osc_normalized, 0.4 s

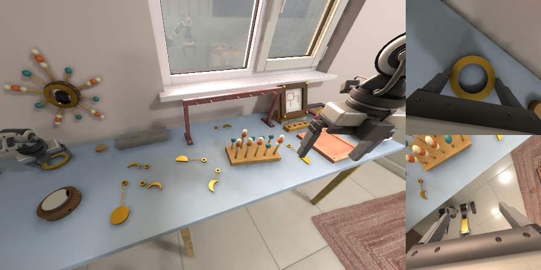R 377 -273 248, 0 0 -100, 0 -100 0, 110. L 468 703 19, 30 35 -89, 75 -66 0, 94. Base. Camera 126 8 486, 77 7 -63, 9 -100 0

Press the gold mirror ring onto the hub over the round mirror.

[0.000, 0.000, 0.000, 0.000, 0.000, 0.000, -1.00, -0.011, -0.012, 0.098, 0.000, 0.000, 0.000, -0.54, 0.000, 0.000, 0.000]
